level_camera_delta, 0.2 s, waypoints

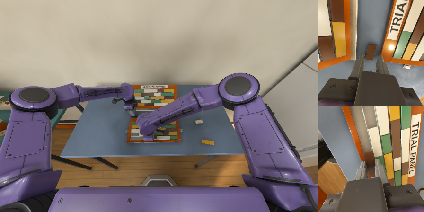R -50 612 253, 1 99 14, 3 -14 99, 22. L -183 617 433, 0 100 0, -3 0 -100, 31. Base. Head 0 52. Camera 666, 0 78 62, 100 0 0

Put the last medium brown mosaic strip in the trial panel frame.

R480504501501495500492 L501500500 B500500500
